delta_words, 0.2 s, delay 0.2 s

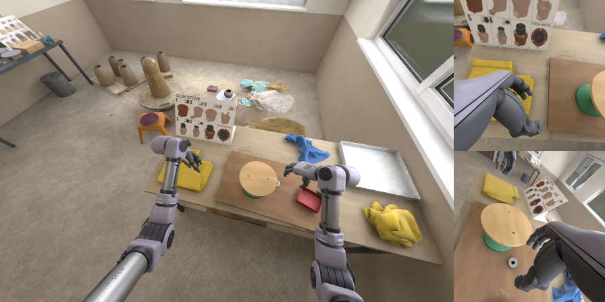R 319 672 286, 0 100 0, -66 0 75, 67, tips 15 6 124, 24 88 125, 5 88 125, -15 89 122, -37 88 109. L -142 675 358, 53 74 -42, 11 -55 -82, 57, tips 15 -13 124, 24 -84 126, 5 -85 125, -14 -87 122, -36 -86 110. Base. Camera 1643, 0 83 56, 100 0 0

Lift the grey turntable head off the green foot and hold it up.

R right 27 down 7 near 20 ccw 18 open 1t500499500i500500500m500500500r500500500l500500500 L right 37 down 17 away 1 tipnear 12 ccw 9 tipright 10 open 7t500505500i500498500m500499500r500500500l499498499 B500500500
